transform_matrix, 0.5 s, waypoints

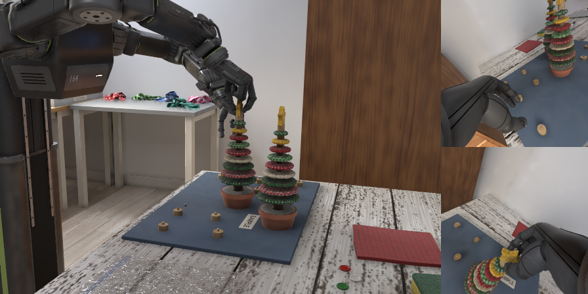R 552 -6 260, 0 13 -99, 100 -1 0, 15, tips 11 24 104, 20 51 105, 3 53 105, -9 36 47, -19 35 43. L 454 231 141, -6 -33 -94, -98 18 0, 26, tips 12 -20 105, 20 -58 106, 5 -59 106, -8 -34 56, -18 -33 50. Base. Camera 843 -1085 409, -29 93 -22, 95 30 1
right matrix: 0.008 1.000 -0.001 0.552 0.992 -0.008 0.129 -0.006 0.129 -0.002 -0.992 0.260; gripper: 0.015; thumb: 0.011 0.024 0.104; index: 0.020 0.051 0.105; middle: 0.003 0.053 0.105; ring: -0.009 0.036 0.047; little: -0.019 0.035 0.043
left matrix: -0.166 -0.984 -0.062 0.454 -0.926 0.177 -0.334 0.231 0.340 0.002 -0.940 0.141; gripper: 0.026; thumb: 0.012 -0.020 0.105; index: 0.020 -0.058 0.106; middle: 0.005 -0.059 0.106; ring: -0.008 -0.034 0.056; little: -0.018 -0.033 0.050
base: 0.000 0.000 0.000

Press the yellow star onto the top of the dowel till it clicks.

right matrix: 0.008 1.000 -0.001 0.552 0.992 -0.008 0.130 -0.007 0.130 -0.002 -0.992 0.262; gripper: 0.023; thumb: 0.012 0.021 0.104; index: 0.020 0.057 0.105; middle: 0.005 0.057 0.105; ring: -0.009 0.034 0.054; little: -0.018 0.033 0.048
left matrix: -0.166 -0.984 -0.063 0.454 -0.926 0.178 -0.334 0.230 0.340 0.003 -0.940 0.141; little: -0.017 -0.033 0.050
